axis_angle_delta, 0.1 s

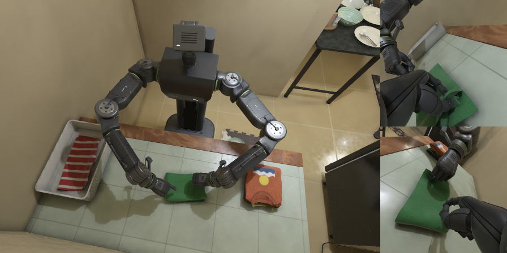R 588 -11 927, -1 -6 -100, 17 98 -6, 0, tips 28 66 79, 24 92 102, 4 34 54, -9 31 50, -19 31 46. L 517 138 895, 0 -5 -100, -5 100 -5, 0, tips 17 -29 105, 18 -44 103, 4 -34 53, -8 -32 49, -18 -31 46. Base. Camera 760 122 1909, -46 -7 -89, -18 98 2

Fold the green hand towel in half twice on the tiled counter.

right position: 0.0 0.0 0.0; thumb: 0.0 0.0 0.0; index: 0.0 0.0 0.0; middle: 0.0 0.0 0.0; ring: 0.0 0.0 0.0; little: 0.0 0.0 0.0
left position: 0.0 0.1 0.4; thumb: 0.1 -0.6 -0.2; index: -0.1 0.9 -0.4; middle: 0.0 0.0 0.0; ring: 0.0 0.0 0.0; little: 0.0 0.0 0.0
base: 0.0 0.0 0.0
